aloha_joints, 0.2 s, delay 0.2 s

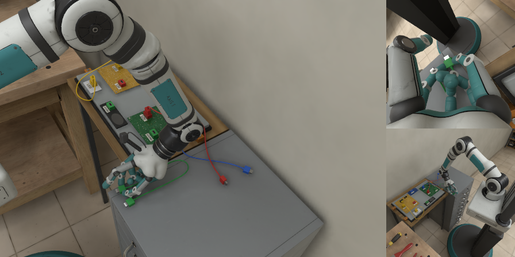R joints 18 62 94 1 68 -1, 401 -105 12, -66 23 -72, 69 -21 -69, 55, tips 0 -66 147, 16 -4 147, -9 -15 107, 14 -18 84, -16 -5 147. Torso joints 811. Base. Camera 124 -575 853, 50 44 -74, 71 -70 6
[0.312, 1.086, 1.639, 0.019, 1.182, -0.023, 0.35, 0.000, -0.066, 0.147, 0.016, -0.004, 0.147, -0.009, -0.015, 0.107, 0.014, -0.018, 0.084, -0.016, -0.005, 0.147, 0.811, 0.000, 0.000, 0.000]

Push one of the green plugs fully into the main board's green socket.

[0.309, 1.067, 1.650, 0.021, 1.183, -0.021, 0.36, 0.000, -0.066, 0.147, 0.000, -0.001, 0.139, -0.012, -0.018, 0.095, 0.013, -0.017, 0.093, 0.000, 0.000, 0.139, 0.811, 0.000, 0.000, 0.000]
